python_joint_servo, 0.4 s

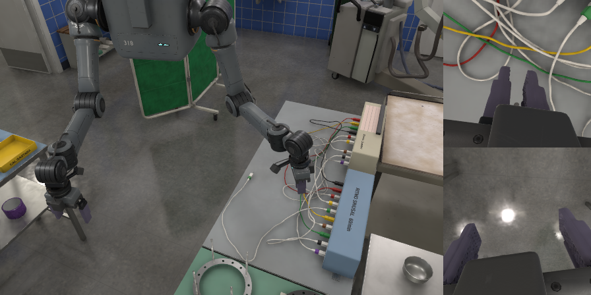R joints 29 -5 -10 67 3 -96 8, 585 -149 101, 0 0 -100, 0 -100 0, 94. L joints -2 11 38 95 17 -97 49, 320 593 86, -3 14 -99, 97 24 0, 18. Torso joints 591. Base. Camera 1197 501 996, -75 -16 -65, -19 98 -3
right.servo_j([0.498, -0.085, -0.168, 1.172, 0.056, -1.677, 0.132])
right.gripper.move(0.094)
left.servo_j([-0.030, 0.195, 0.655, 1.658, 0.298, -1.699, 0.861])
left.gripper.move(0.018)
torso.move(0.591)
base.move(0.000, 0.000, 0.000)

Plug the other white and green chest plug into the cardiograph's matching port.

right.servo_j([0.498, -0.085, -0.168, 1.174, 0.056, -1.678, 0.132])
left.servo_j([-0.169, 0.158, 0.547, 1.820, 0.385, -1.776, 1.203])
